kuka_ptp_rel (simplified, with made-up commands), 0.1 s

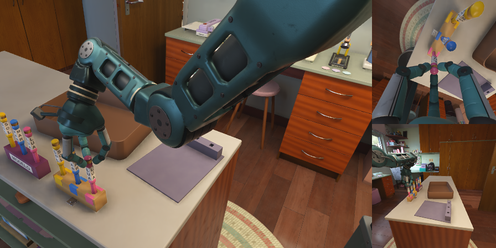R joints 31 29 70 40 -108 83, 493 -171 167, 0 0 -100, -25 -97 0, 18, tips 0 -17 153, 15 9 152, -15 9 152. Torso joints 833. Base. Camera 158 244 614, 20 -80 -56, -96 -28 6

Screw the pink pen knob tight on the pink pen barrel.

PTP_REL {A1 0.06, A2 -0.02, A3 0.02, A4 -0.14, A5 -0.78, A6 -1.54}
GRIP(11.5)
SET_thumb({thumb_x 0.0, thumb_y -2.6, thumb_z 0.1})
SET_index({index_x -2.0, index_y -0.5, index_z 0.1})
SET_middle({middle_x 1.3, middle_y -0.8, middle_z 0.0})
